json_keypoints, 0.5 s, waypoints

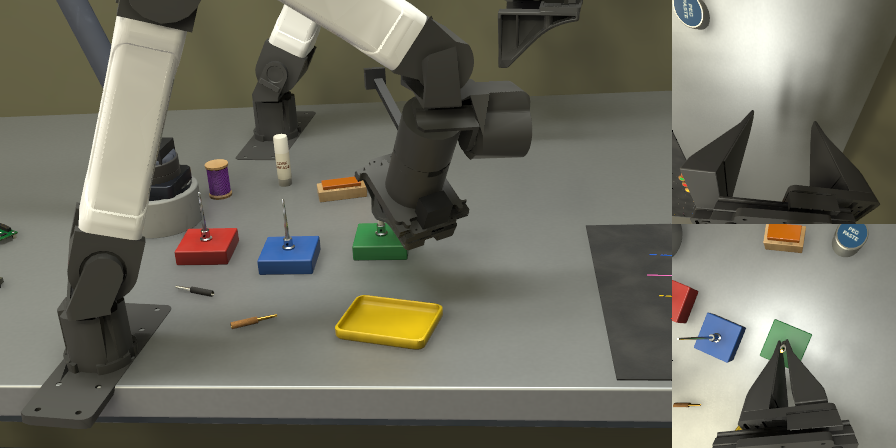R 289 -57 900, -29 41 -87, 78 63 3, 6. L 398 295 971, -4 -5 -100, 2 100 -5, 75. Camera 517 -1046 1362, -25 87 -42, 97 23 -9
{"right": {"points": [324.1, -105.7, 1003.9, 278.8, -65.1, 899.6, 299.3, -48.6, 900.5]}, "left": {"points": [402.5, 300.7, 1090.7, 398.6, 342.3, 968.5, 396.6, 247.4, 973.3]}}

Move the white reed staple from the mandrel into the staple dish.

{"right": {"points": [325.6, -105.0, 1066.0, 281.0, -63.5, 962.2, 296.4, -50.8, 962.5]}}
